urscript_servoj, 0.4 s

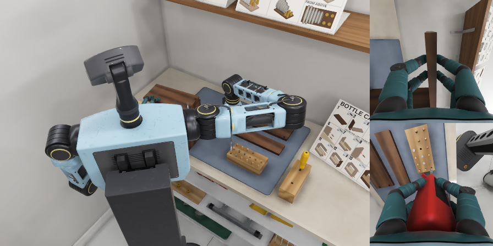R joints 79 98 -94 129 82 -78 -94, 327 -387 263, -1 -1 -100, -57 82 0, 16, tips 18 -16 129, 19 16 130, -19 18 130, -19 -18 129. L joints 4 6 -35 94 -133 1 -41, 542 -55 278, 81 -59 4, -5 0 100, 8, tips 19 12 130, 19 -12 130, -19 -11 130, -19 14 130. Torso joints 925. Base. Camera -658 -131 1291, 71 -3 -71, -12 -99 -8
servoj([1.3757, 1.7149, -1.6322, 2.2438, 1.4245, -1.3656, -1.6360]) # right
rq_move(218) # right
set_thumb([0.018, -0.016, 0.129]) # right
set_index([0.019, 0.016, 0.130]) # right
set_middle([-0.019, 0.018, 0.130]) # right
set_ring([-0.019, -0.018, 0.129]) # right
servoj([0.0664, 0.1110, -0.6140, 1.6367, -2.3138, 0.0200, -0.7239]) # left
rq_move(236) # left
set_thumb([0.019, 0.012, 0.130]) # left
set_index([0.019, -0.012, 0.130]) # left
set_middle([-0.019, -0.011, 0.130]) # left
set_ring([-0.019, 0.014, 0.130]) # left
set_torso([0.925])
set_base([0.000, 0.000, 0.0000])

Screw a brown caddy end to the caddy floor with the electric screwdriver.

servoj([1.4049, 1.6674, -1.5889, 2.2319, 1.4646, -1.4288, -1.6163]) # right
rq_move(252) # right
set_thumb([0.018, 0.011, 0.114]) # right
set_index([0.023, -0.025, 0.101]) # right
set_middle([-0.016, -0.028, 0.091]) # right
set_ring([-0.016, 0.028, 0.090]) # right
servoj([0.0645, 0.1121, -0.6136, 1.6408, -2.3092, 0.0192, -0.7209]) # left
rq_move(255) # left
set_thumb([0.019, -0.017, 0.113]) # left
set_index([0.019, 0.032, 0.089]) # left
set_middle([-0.019, 0.029, 0.100]) # left
set_ring([-0.019, -0.032, 0.087]) # left
set_base([0.000, 0.000, 0.0003])
